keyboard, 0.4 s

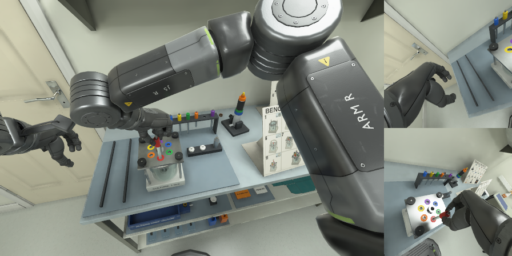R -102 333 306, 1 100 1, 61 -1 79, 4, tips 15 33 124, 16 60 125, 7 45 63, -10 43 56, -22 41 51. L -334 349 260, -1 100 0, 30 1 -96, 40, tips 15 -19 124, 24 -74 126, 6 -74 125, -10 -40 66, -21 -39 59. Base. Head -13 41. Camera 1405, 1 68 73, 100 -1 0

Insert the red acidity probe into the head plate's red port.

R> f51 w1 x4 L> x1
